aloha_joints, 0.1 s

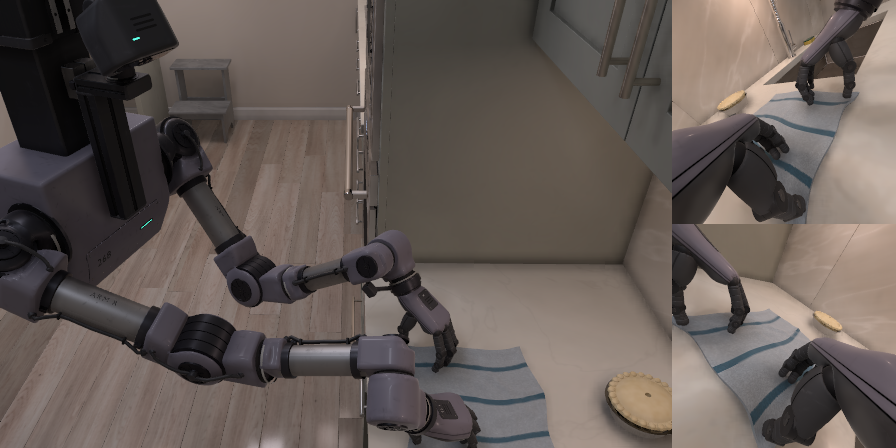R joints 60 -12 43 23 -74 -30, 717 -36 933, -8 17 -98, 74 67 6, 58, tips 15 10 124, 24 83 125, 5 83 125, -14 83 122, -36 84 110. L joints 36 -13 86 4 -84 -6, 647 123 933, 1 -18 -98, -97 24 -5, 58, tips 15 -10 124, 24 -83 125, 5 -83 125, -14 -84 122, -36 -84 110. Torso joints 425. Base. Camera 795 -672 1788, -32 77 -56, 93 37 -1
[0.624, -0.218, 1.507, 0.077, -1.469, -0.107, 0.60, 0.015, -0.010, 0.124, 0.024, -0.083, 0.125, 0.005, -0.083, 0.125, -0.014, -0.084, 0.122, -0.036, -0.084, 0.110, 1.042, -0.218, 0.754, 0.393, -1.284, -0.527, 0.61, 0.015, 0.010, 0.124, 0.024, 0.083, 0.125, 0.005, 0.083, 0.125, -0.014, 0.083, 0.122, -0.036, 0.084, 0.110, 0.425, 0.000, 0.000, 0.000]

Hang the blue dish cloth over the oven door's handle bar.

[0.619, -0.220, 1.502, 0.075, -1.459, -0.109, 0.60, 0.015, -0.010, 0.124, 0.024, -0.083, 0.125, 0.005, -0.083, 0.125, -0.015, -0.084, 0.122, -0.035, -0.083, 0.109, 1.035, -0.219, 0.753, 0.392, -1.278, -0.530, 0.61, 0.015, 0.010, 0.124, 0.024, 0.083, 0.125, 0.005, 0.083, 0.125, -0.014, 0.083, 0.122, -0.035, 0.083, 0.109, 0.425, 0.000, 0.000, 0.000]
